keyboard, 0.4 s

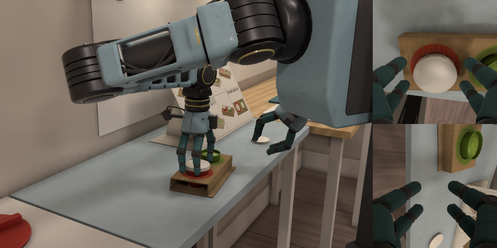R 211 364 1046, -57 78 24, -72 -62 30, 34, tips 18 -25 131, 19 25 131, -19 26 131, -19 -25 131. L 27 385 951, 0 100 -1, 37 1 93, 74, tips 19 45 131, 19 -45 131, -19 -45 131, -19 45 131. Base. Camera 1307, 0 29 96, 100 0 0

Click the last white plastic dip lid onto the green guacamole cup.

L> r45 z2
